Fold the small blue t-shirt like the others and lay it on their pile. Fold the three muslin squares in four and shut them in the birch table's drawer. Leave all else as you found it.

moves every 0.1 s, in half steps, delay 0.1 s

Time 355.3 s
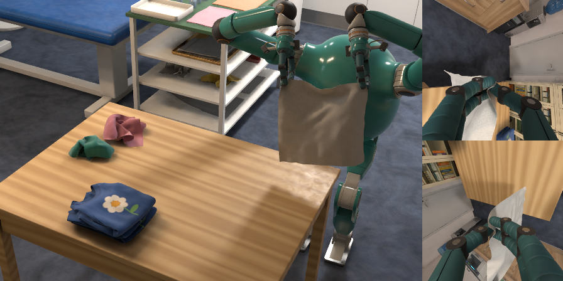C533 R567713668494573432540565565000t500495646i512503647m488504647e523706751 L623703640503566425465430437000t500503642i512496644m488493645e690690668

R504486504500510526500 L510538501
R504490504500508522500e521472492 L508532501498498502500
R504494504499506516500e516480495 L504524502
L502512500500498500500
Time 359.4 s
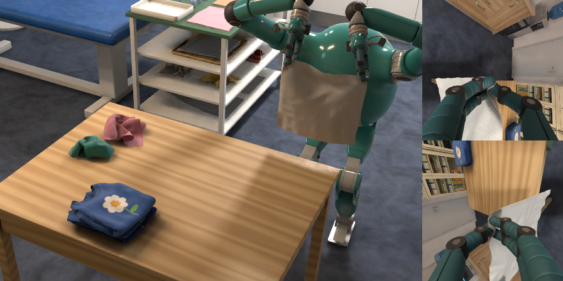C533 R573710699478570433532571563000t500495646i512503646m488504647e533700779 L630710670504565424468429437000t500503642i512496644m488493645e697693696

hold
hold
hold
hold
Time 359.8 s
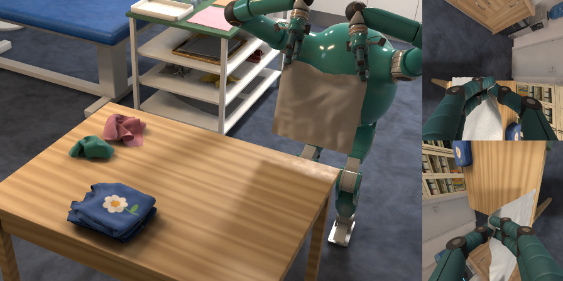C533 R573710699478570433532571563000t500495646i512503646m488504647e533700779 L630710670504565424468429437000t500503642i512496644m488493645e697693696

hold
hold
hold
hold
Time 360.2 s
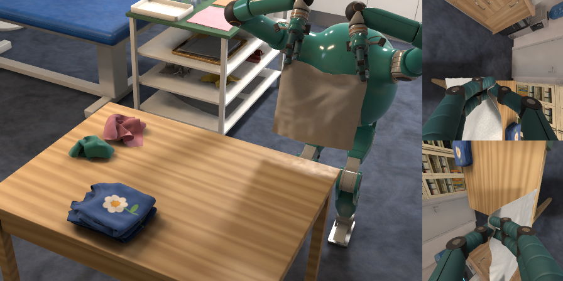C533 R573710699478570433532571563000t500495646i512503646m488504647e533700779 L630710670504565424468429437000t500503642i512496644m488493645e697693696

hold
hold
hold
hold
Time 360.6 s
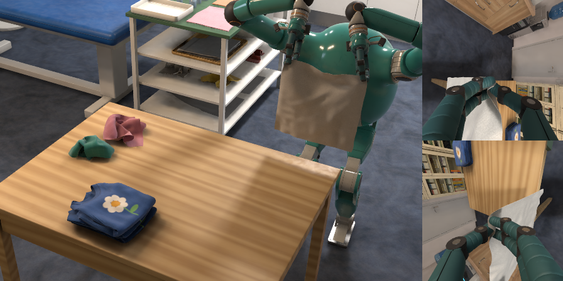C533 R573710699478570433532571563000t500495646i512503646m488504647e533700779 L630710670504565424468429437000t500503642i512496644m488493645e697693696

hold
hold
hold
hold
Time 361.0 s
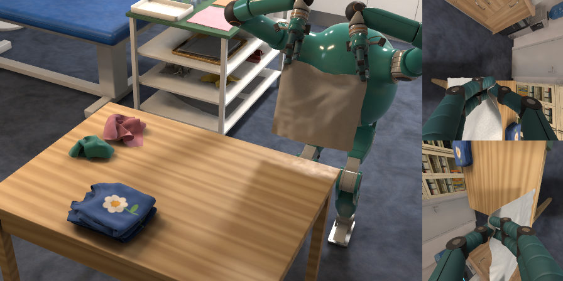C533 R573710699478570433532571563000t500495646i512502646m488504647e533700779 L630710670504565424468429437000t500503642i512496644m488493645e697693696

hold
hold
hold
hold
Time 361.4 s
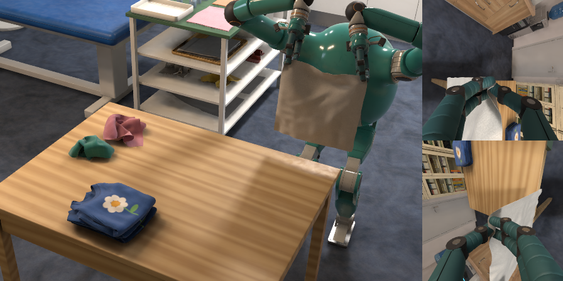C533 R573710699478570433532571563000t500495646i512503646m488504647e533700779 L630710670504565424468429437000t500503642i512496644m488493645e697693696

hold
hold
hold
hold
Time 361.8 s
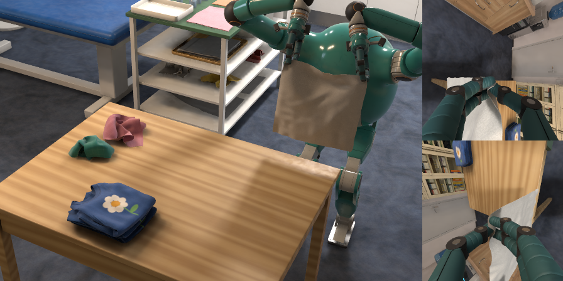C533 R573710699478570433532571563000t500495646i512502646m488504647e533700779 L630710670504565424468429437000t500503642i512496644m488493645e697693696

hold
hold
hold
hold
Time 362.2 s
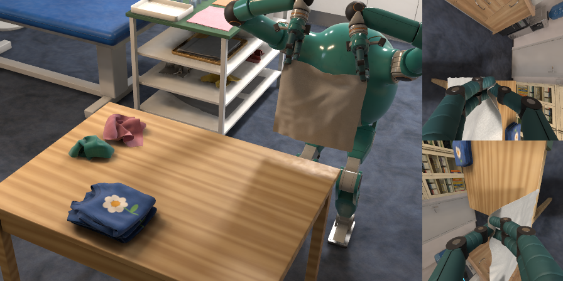C533 R573710699478570433532571563000t500495646i512502646m488504647e533700779 L630710670504565424468429437000t500503642i512496644m488493645e697693696

hold
hold
R500508500 L500508500
R500520502 L502520500
R498532502 L504532498
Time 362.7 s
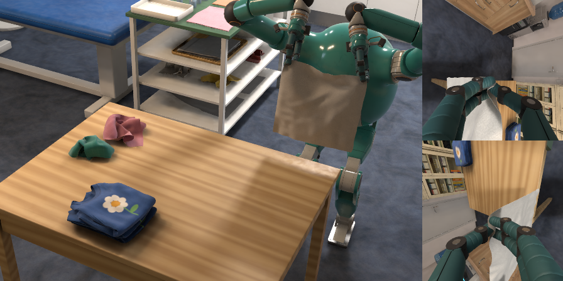C533 R573712699478570433532571563000t500495646i512502646m488504647e532701779 L630712670504565424468429437000t500503642i512496644m488493645e698694696

R498540500 L504540498
R500544500 L502544498
R500544500 L502544500502500500500
R500544500502500500500 L502544500
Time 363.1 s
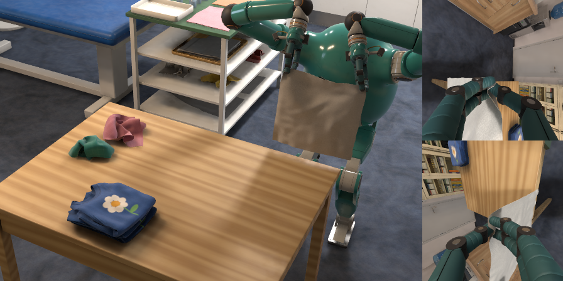C533 R573721699478570432532571563000t500495646i512502646m488504647e530705779 L631721670504566425468429437000t500503642i512496644m488493645e699697693

R498546500 L500544498
R496548496 L498548496
R496550494 L497550494
R495544490e492514501 L495546490e499514492
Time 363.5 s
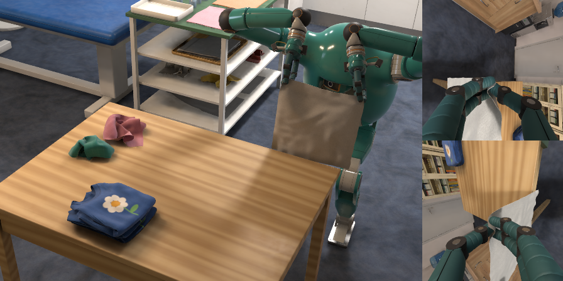C533 R573731698477571433532570563000t500495646i512502646m488504647e527709779 L631731669504566425468430437000t500503642i512496644m488493645e699701690

R495536488 L495538488
R493526485 L493526485
R490518479 L488516479
R485510469 L483510469
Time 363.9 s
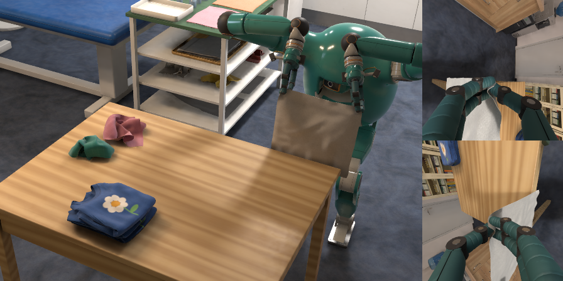C533 R571737696477571433532570563000t500495646i512502646m488504647e527711778 L629737666504566425468430437000t500503642i512496644m488493645e699703689

R481508463 L481508462
R476506458 L478506458
R476506454 L478506456
R478508456 L476508458
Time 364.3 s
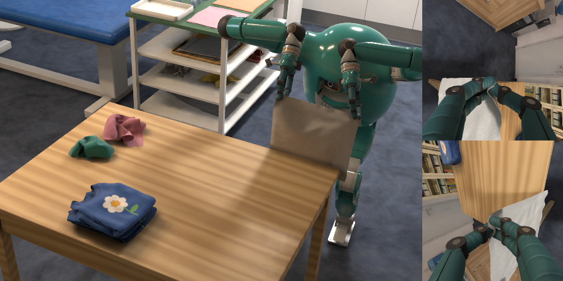C533 R566739686478571433532570564000t500495646i512502646m488504647e527714774 L625739657504566425468430436000t500503642i512496644m488493645e696706688

R478508460 L478510460
R481512462e505502490 L481512462
R483516463e505506488 L481514463
R483516465e503510488 L481516463
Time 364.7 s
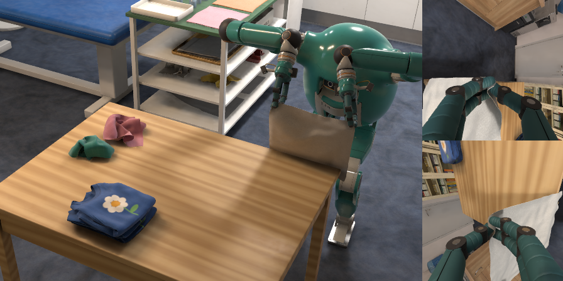C533 R562742678478571433532570564000t500495646i512502646m488504647e528716771 L620742648504566425468430436000t500503642i512496644m488493645e692709687

R481520465 L481520463
R481520465 L481522465
R483522465 L483522467
R483522467 L485522467e486510497
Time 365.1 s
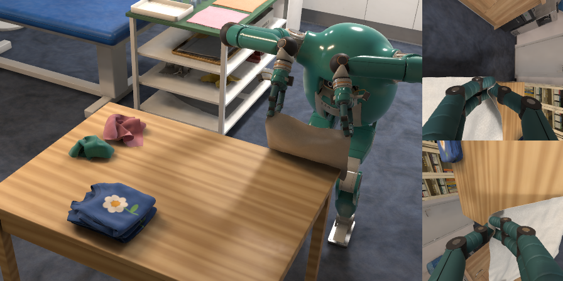C533 R558746670478571433533570564000t500495646i512502646m488504647e529719768 L616746640504566425468430436000t500503642i512496644m488493645e688712685

R485524469 L483524469e486506499
R484528471 L484526471e486512497
R484528471 L486528473
R485530471 L486532473
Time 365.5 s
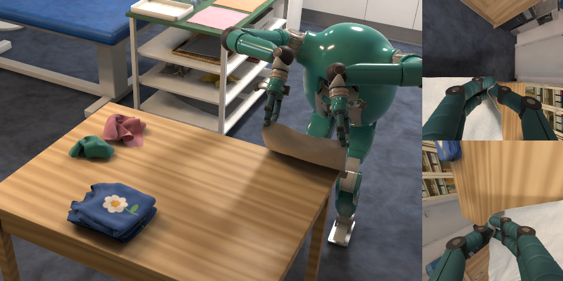C533 R555752663478571433533570564000t500495646i512502646m488504647e530722765 L613752634504566425467430437000t500503642i512496644m488493645e685715685

R488532475 L488532473
R490528481 L488528479
R493518485498500502500 L493520487
R497510492
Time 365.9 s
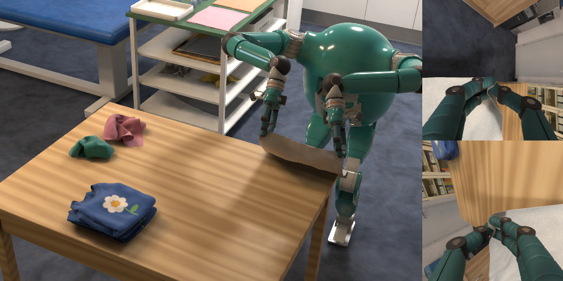C533 R552757659477571433532570564000t500495646i512502646m488504647e531725762 L611758629504566425468430437000t500503642i512496644m488493645e682718684

L500502498
hold
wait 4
R496502496 L498504496
R493504491 L495506490
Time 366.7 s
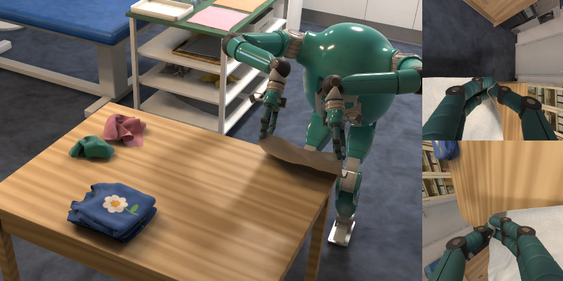C533 R552758659477570433532571563000t500495646i512502646m488504647e531726762 L610758629504566425468430437000t500503642i512496644m488493645e682719684

R491508483 L491510483
R488512479500500498500 L486512479
R486514479 L486512477498500502500
R488512479 L488510479
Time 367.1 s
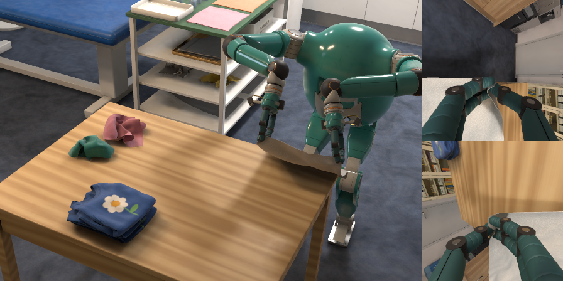C533 R550760655478571433533570563000t500495646i512502646m488504647e532728760 L608760625504566425468430437000t500503642i512496644m488493645e679721684

R491508483 L491510483
R493506487 L493508489
L496504494
L498500498
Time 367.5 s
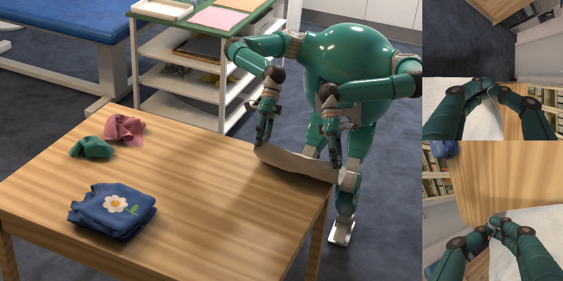C533 R548762651478571433533570563000t500495646i512502646m488504647e533729758 L606762622504566425468429437000t500503642i512496644m488493645e677722684

hold
hold
hold
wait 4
R503502506 L503500506
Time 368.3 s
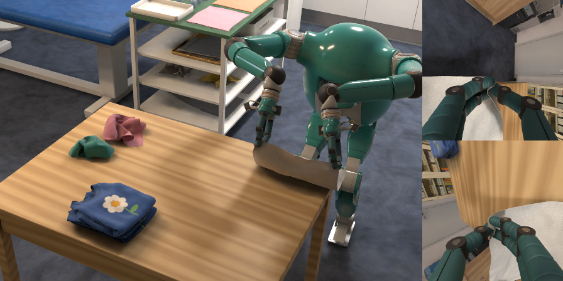C533 R548762651478571433533570563000t500495646i512502646m488504647e533729759 L606762622503565424468429437000t500503642i512496644m488493645e677722684

R507502513 L507502513
R512504521 L512504521
R514508527 L516506527
R515510529 L516508529
